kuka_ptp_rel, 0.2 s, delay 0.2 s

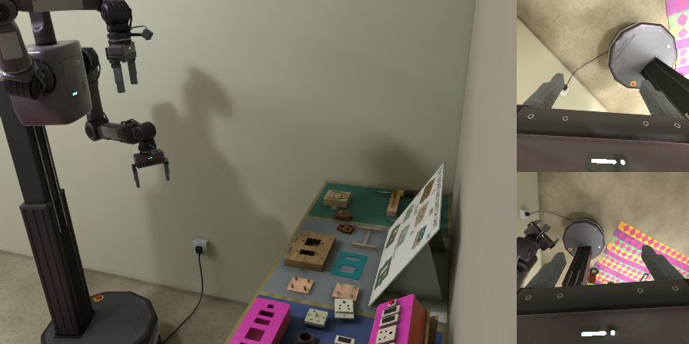R joints -12 146 33 103 -83 55 131, 424 -276 602, 0 0 -100, 0 -100 0, 110. L joints -3 5 -39 106 10 -101 150, 353 19 151, 0 0 -100, -87 -50 0, 110. Torso joints 933. Base. Camera 924 -1641 870, -8 92 -38, 100 6 -6

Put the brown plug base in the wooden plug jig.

R: PTP_REL {A1 0.05, A2 0.01, A3 0.07, A4 0.08, A5 -0.02, A6 0.02, A7 0.09}
L: PTP_REL {A1 -0.07, A2 0.05, A3 0.02, A4 0.09, A5 0.00, A6 0.01, A7 -0.02}
SET_base({forward 47.2, left -3.7, turn_left -0.37})
